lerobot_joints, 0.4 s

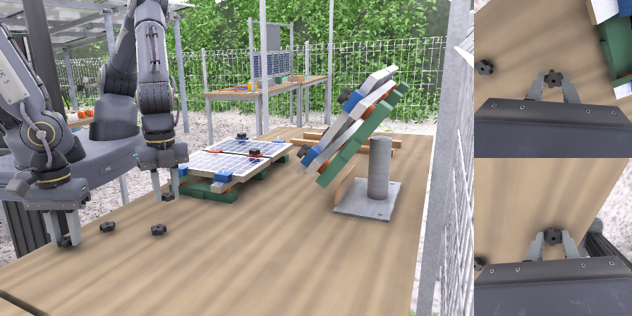R joints 46 25 9 139 -82 19 -59, 242 -336 23, 0 1 -100, -98 -18 0, 31. L joints -44 66 3 85 -24 46 16, 383 -158 53, 0 0 -100, 75 66 0, 31. Torso joints 578. Base. Camera 753 -857 362, -26 92 -29, 97 25 -5
{"right_j1.pos": 46.0, "right_j2.pos": 25.3, "right_j3.pos": 9.1, "right_j4.pos": 139.2, "right_j5.pos": -81.6, "right_j6.pos": 19.5, "right_j7.pos": -59.4, "right_grip.pos": 28, "left_j1.pos": -43.7, "left_j2.pos": 65.8, "left_j3.pos": 3.2, "left_j4.pos": 85.2, "left_j5.pos": -23.9, "left_j6.pos": 45.8, "left_j7.pos": 16.1, "left_grip.pos": 28, "t1.pos": 578.4, "forward.pos": 0.0, "left.pos": 0.0, "turn_left.pos": 0.0}

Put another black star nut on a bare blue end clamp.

{"right_j1.pos": 36.3, "right_j2.pos": 22.0, "right_j3.pos": 20.8, "right_j4.pos": 141.5, "right_j5.pos": -68.3, "right_j6.pos": 29.0, "right_j7.pos": -74.1, "right_grip.pos": 0, "left_j1.pos": -40.2, "left_j2.pos": 54.1, "left_j3.pos": -3.4, "left_j4.pos": 91.2, "left_j5.pos": -17.4, "left_j6.pos": 48.5, "left_j7.pos": 29.6, "left_grip.pos": 0, "t1.pos": 578.4, "forward.pos": 0.1, "left.pos": 0.0, "turn_left.pos": 0.0}
